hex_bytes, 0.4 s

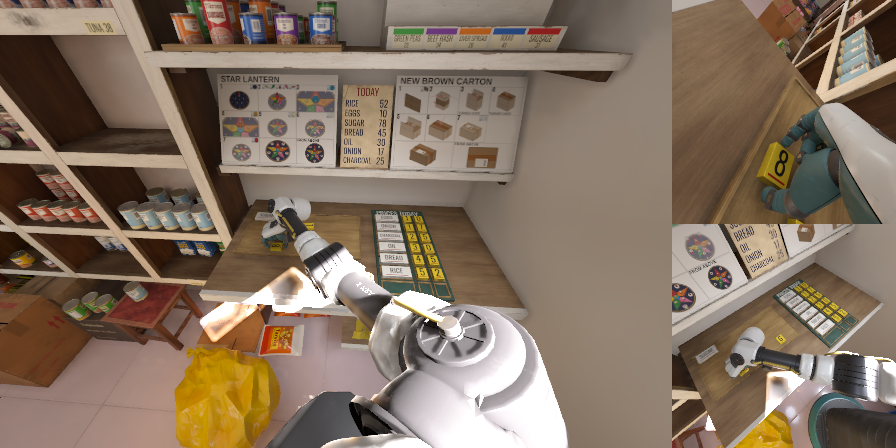R -236 636 619, -2 98 17, -100 -2 1, 33, tips 15 14 124, 15 80 126, 6 44 74, -10 40 66, -21 39 60. Base. Head -45 40. Camera 660, 0 65 76, 100 0 0

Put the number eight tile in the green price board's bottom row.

80D8007FF800800800ACE7FE8277F78007DF800800800800800800800800800800800800800800800
